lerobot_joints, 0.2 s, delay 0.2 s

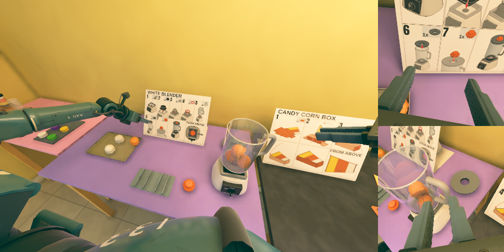R joints 26 89 -14 124 -69 49 -19, 436 -261 378, 53 61 -59, 76 -65 1, 21. L joints 83 72 -100 90 -99 33 11, 578 418 188, 65 -14 -75, -20 -98 1, 66. Torso joints 469. Base. Head 15 40. Camera 111 22 607, 74 20 -64, 26 -97 0
{"right_j1.pos": 26.5, "right_j2.pos": 88.7, "right_j3.pos": -14.2, "right_j4.pos": 123.6, "right_j5.pos": -68.5, "right_j6.pos": 49.1, "right_j7.pos": -19.5, "right_grip.pos": 19, "left_j1.pos": 83.2, "left_j2.pos": 72.0, "left_j3.pos": -99.6, "left_j4.pos": 89.5, "left_j5.pos": -99.1, "left_j6.pos": 32.8, "left_j7.pos": 10.8, "left_grip.pos": 60, "t1.pos": 469.2, "forward.pos": 0.0, "left.pos": 0.0, "turn_left.pos": 0.0, "pan.pos": 15.0, "tilt.pos": 40.0}

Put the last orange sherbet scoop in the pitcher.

{"right_j1.pos": 26.5, "right_j2.pos": 88.7, "right_j3.pos": -14.2, "right_j4.pos": 123.6, "right_j5.pos": -68.6, "right_j6.pos": 49.0, "right_j7.pos": -19.5, "right_grip.pos": 19, "left_j1.pos": 67.1, "left_j2.pos": 76.1, "left_j3.pos": -93.6, "left_j4.pos": 81.0, "left_j5.pos": -63.8, "left_j6.pos": 17.3, "left_j7.pos": -33.3, "left_grip.pos": 60, "t1.pos": 469.2, "forward.pos": 0.0, "left.pos": 0.1, "turn_left.pos": 0.0, "pan.pos": 15.0, "tilt.pos": 40.0}
